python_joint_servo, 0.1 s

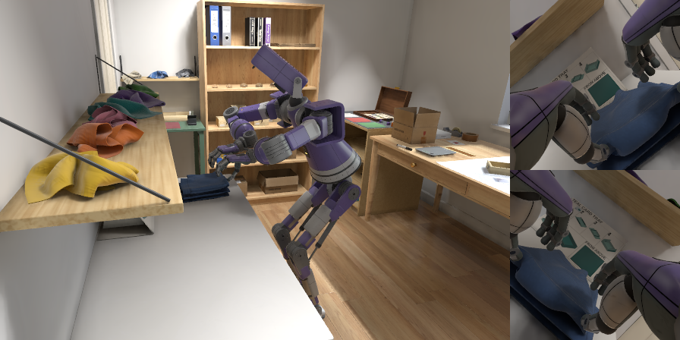R joints 103 48 -106 141 -9 -84 92, 468 -75 885, 52 5 -85, 83 21 51, 41, tips 15 19 124, 21 75 125, 4 75 125, -12 75 121. L joints 113 35 -116 139 -2 -97 105, 469 54 886, 52 0 -86, -85 11 -51, 41, tips 15 -19 124, 21 -74 125, 4 -74 125, -13 -75 121. Torso joints 370. Base. Camera 846 1540 1460, -31 -89 -33, -94 33 2
right.servo_j([1.797, 0.835, -1.849, 2.459, -0.157, -1.466, 1.608])
right.gripper.move(0.041)
right.move_thumb(0.015, 0.019, 0.124)
right.move_index(0.021, 0.075, 0.125)
right.move_middle(0.004, 0.075, 0.125)
right.move_ring(-0.012, 0.075, 0.121)
left.servo_j([1.975, 0.610, -2.019, 2.418, -0.041, -1.699, 1.836])
left.gripper.move(0.041)
left.move_thumb(0.015, -0.019, 0.124)
left.move_index(0.021, -0.074, 0.125)
left.move_middle(0.004, -0.074, 0.125)
left.move_ring(-0.013, -0.075, 0.121)
torso.move(0.370)
base.move(0.000, 0.000, 0.000)

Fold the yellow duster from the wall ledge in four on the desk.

right.servo_j([1.876, 0.860, -1.767, 2.478, 0.100, -1.419, 1.580])
right.move_ring(-0.013, 0.075, 0.122)
left.servo_j([2.037, 0.677, -1.929, 2.443, 0.154, -1.578, 1.796])
left.gripper.move(0.040)
left.move_index(0.021, -0.075, 0.125)
left.move_middle(0.004, -0.075, 0.126)
